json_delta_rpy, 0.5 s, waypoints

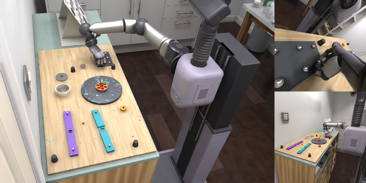R 385 -393 13, 0 0 -100, -50 87 0, 4, tips 15 27 89, 16 50 91, 5 37 60, -8 34 53. Base. Camera 615 756 898, -28 -69 -67, -95 30 9

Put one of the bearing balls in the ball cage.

{"arm": {"position": {"x": 0.0, "y": 0.0, "z": 12.2}, "grip": 0.00, "thumb": {"thumb_x": 0.0, "thumb_y": 1.9, "thumb_z": 0.3}, "index": {"index_x": -0.3, "index_y": -3.3, "index_z": -0.5}, "middle": {"middle_x": 0.0, "middle_y": 0.0, "middle_z": -2.1}, "ring": {"ring_x": 0.0, "ring_y": 1.0, "ring_z": -2.5}}}
